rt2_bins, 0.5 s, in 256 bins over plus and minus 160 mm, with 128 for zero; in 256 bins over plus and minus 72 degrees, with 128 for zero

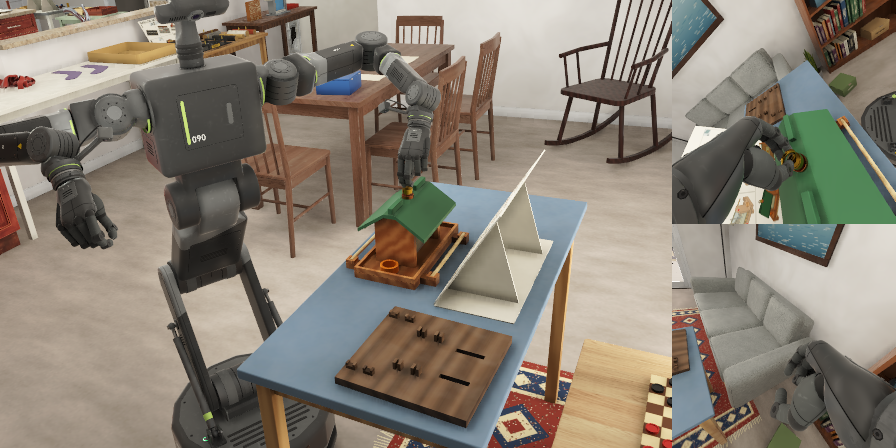R 427 -347 341, 22 35 -91, 92 -38 8, 11, tips 18 29 107, 18 65 108, 7 44 74, -10 40 66, -21 39 60. L 315 419 220, 0 0 -100, -62 79 0, 6, tips 16 -39 122, 23 -61 125, 6 -58 123, -10 -40 64, -21 -39 58. Base. Camera 1542 -494 860, -78 44 -44, 52 85 -8

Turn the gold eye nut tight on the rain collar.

0 129 128 128 128 128 128 225 128 128 128 128 128 128 128 128 128 128 128 128 128 128 128 129 125 127 127 129 22 241 127 136 131 129 125 130 128 125 130 128 128 124 128 128 125 128 128 128
